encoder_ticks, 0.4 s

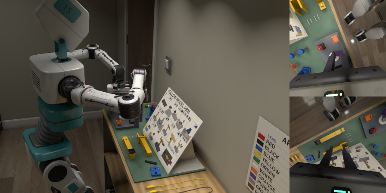R joints 100 70 -91 125 -82 95 -75, 359 -291 956, 0 0 -100, 76 65 0, 40. L joints 95 10 -98 100 94 -82 149, 384 -20 893, 1 0 -100, -87 50 0, 21. Torso joints 340. Base. Camera -361 -1463 1706, 50 77 -40, 85 -53 3
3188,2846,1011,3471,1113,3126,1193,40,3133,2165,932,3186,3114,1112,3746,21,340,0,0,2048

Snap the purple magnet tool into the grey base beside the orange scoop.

3187,2846,1010,3471,1112,3125,1193,40,3107,2138,902,3190,3084,1147,3780,10,341,0,0,2048
